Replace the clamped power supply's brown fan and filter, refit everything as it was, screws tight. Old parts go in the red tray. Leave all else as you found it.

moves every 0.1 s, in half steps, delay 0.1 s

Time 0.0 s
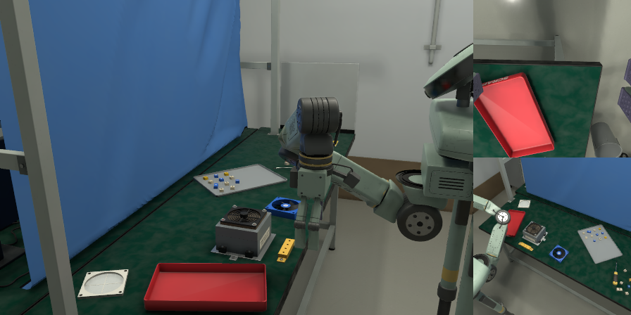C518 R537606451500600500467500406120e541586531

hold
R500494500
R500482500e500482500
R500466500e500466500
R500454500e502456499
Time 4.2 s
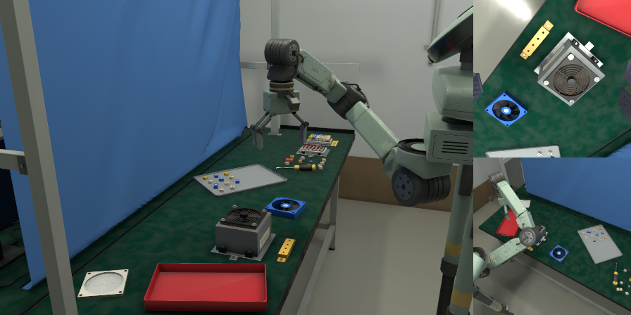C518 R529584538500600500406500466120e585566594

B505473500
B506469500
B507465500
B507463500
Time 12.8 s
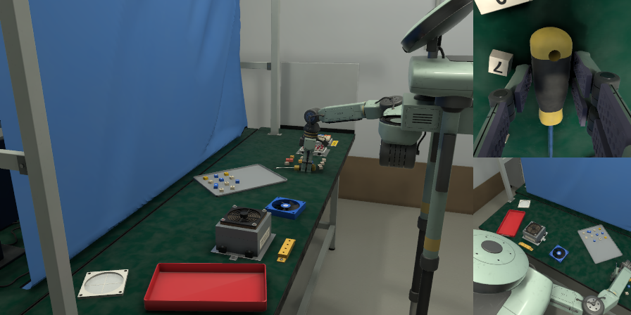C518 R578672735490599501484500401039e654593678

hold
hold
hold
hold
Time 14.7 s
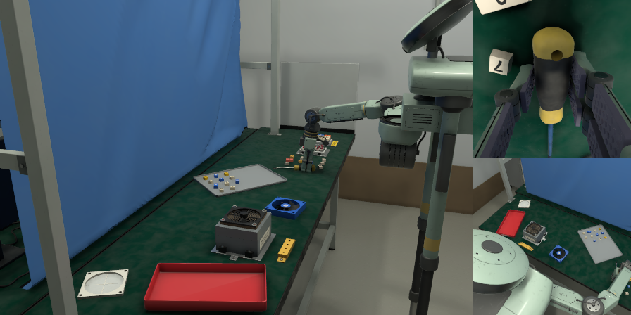C518 R578671734489599502484500401032e654593678

hold
R500472500
R500442500
R500406500
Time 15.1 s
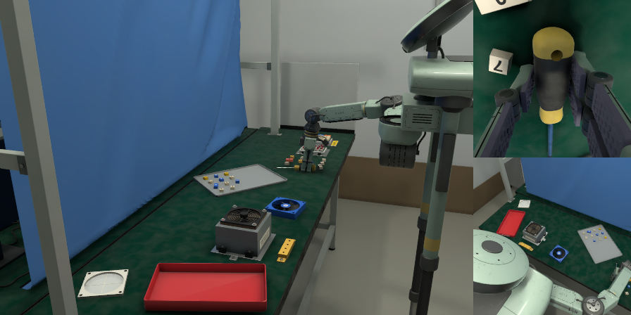C518 R578667734489599502484500401031e655590677

R500384500
R499370496499496498500
R496374487497488499500
R487386466494470500500
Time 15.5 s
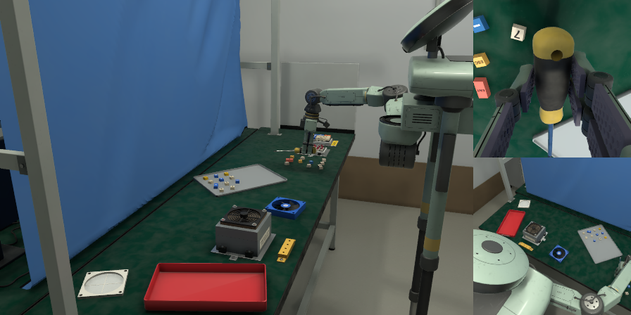C518 R578642734490599501487500401031e653578674

R477404444490452501500
R472432429489438504500
R469456420487430506500
R468470418485428511500
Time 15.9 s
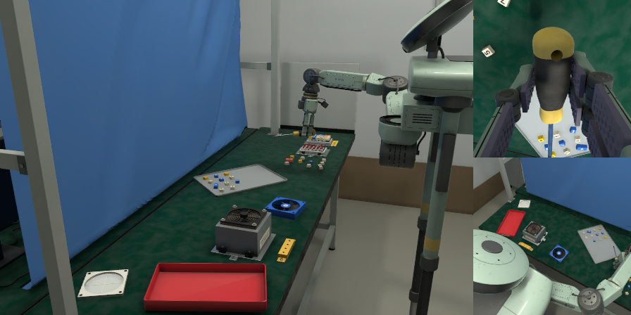C518 R573624721489599491524494403031e652573673

R468472418485428513500
R468472418486428515500e491524511
R468472418485430518500
R468472416484430520500
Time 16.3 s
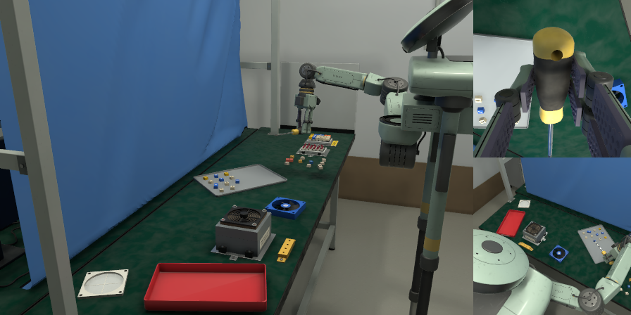C518 R567617703489596475571490430031e650577675

R468472418487434523500
R468470416486432528500
R468470418486432528500
R468472418485434530500e477522512
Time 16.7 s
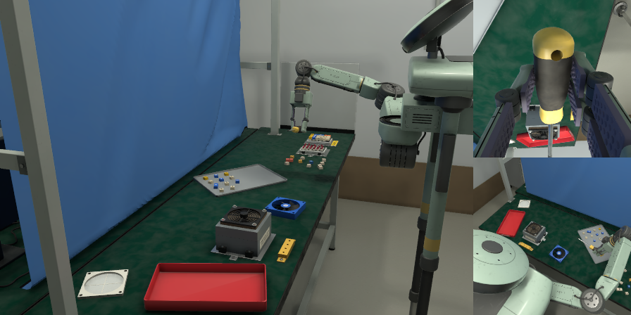C518 R560611686488591460597501474031e646582677

R468472416486436534500e480514509
R468472418485438537500e478522509
R469476420485442539500
R467480420486442540500
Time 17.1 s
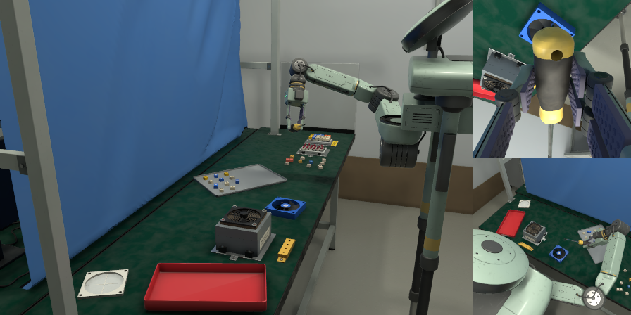C518 R553605668489583446595526520031e641587679

R468482418487442542500
R468486418485444545500
R469488420484446547500
R469490420485450549500
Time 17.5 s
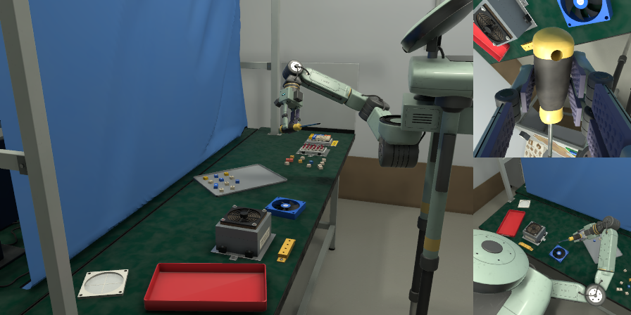C518 R547602650489574434565556551031e632599682

R468494418485450551500
R470498417486452553500
R468500418487454555500
R468500418485456558500
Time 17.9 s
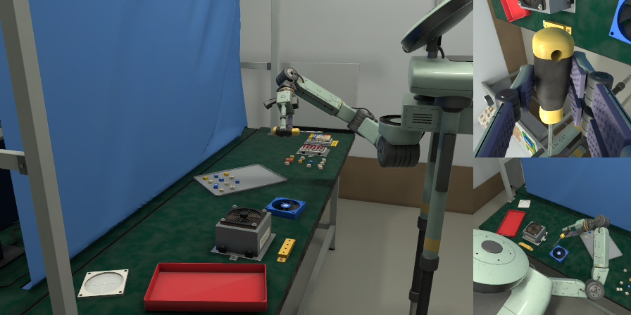C518 R540600632489562422517578560031e621614682

R470502422485460558500
R469502420486462559500
R470502422487464561500
R469502420485466564500
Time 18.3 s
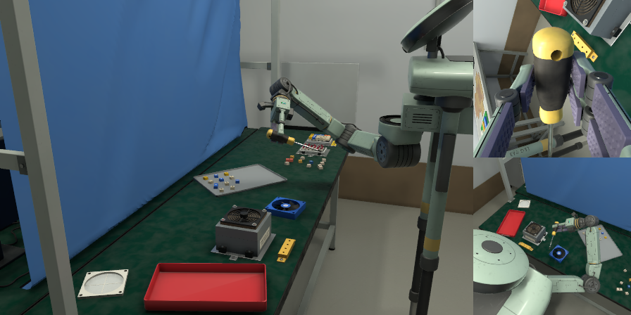C518 R533601615489549414464579550031e608629678

R469502420485470564500
R469502420486472566500
R469502420486474566500
R469502420487476568500
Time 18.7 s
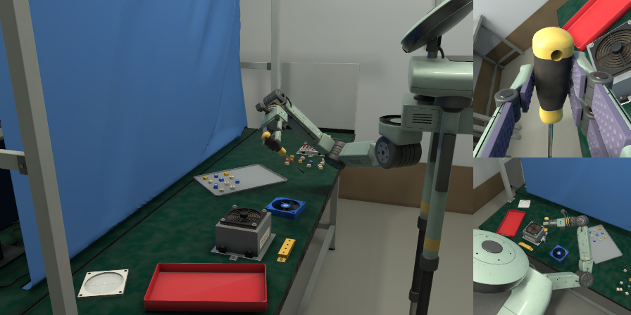C518 R527601597490535407421555529031e596643669

R470502422487480568500
R473506425485482564500
R475512432488486559500
R484526457494492538500
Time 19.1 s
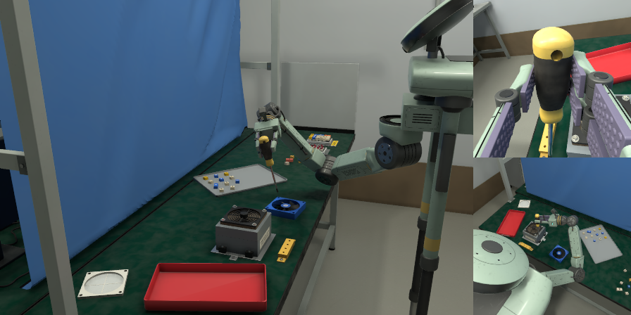C518 R520603580491520402402512512031e587655657

R494536481497498518500
R498528494497500505500
hold
hold
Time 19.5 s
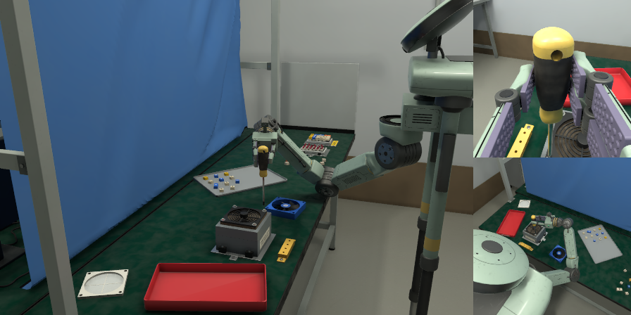C518 R519608576490516402401500510031e588660654

hold
R502502499500500500508
R501506497
R503508495
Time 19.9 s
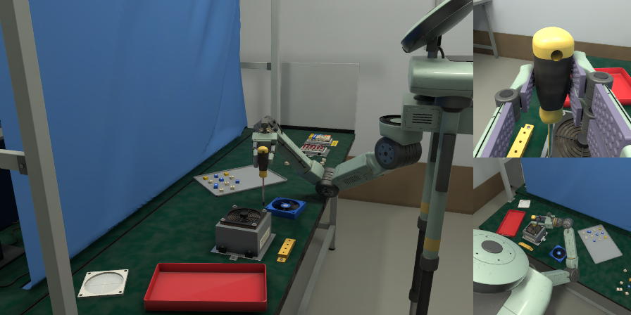C518 R519609576490516402400500510032e589660654

R503508495
R501510497
R500512500
R499514503
